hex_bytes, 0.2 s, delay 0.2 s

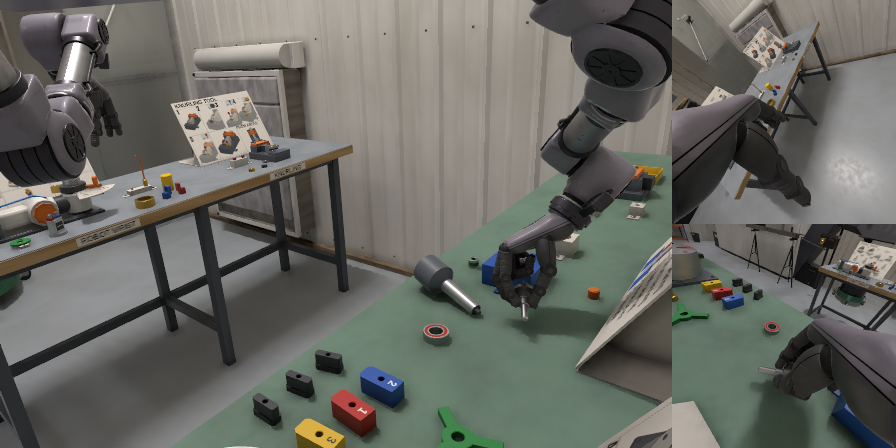R 260 408 676, -13 91 -39, -95 0 32, 9, tips 15 35 124, 21 58 125, 5 61 125, -11 40 59, -27 37 55. L -498 161 1036, 0 100 0, 10 0 -100, 96, tips 15 12 123, 26 -105 124, 5 -106 125, -16 -106 122, -40 -102 103. Base. Camera 455, -3 36 93, 100 8 0

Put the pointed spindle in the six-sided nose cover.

7F9A007E98328017CDFFF80081A7F38008008008007F37FF7FF8047F47FF8037F0800800800800800800000800800800800800800800800800800800800800800800800800800
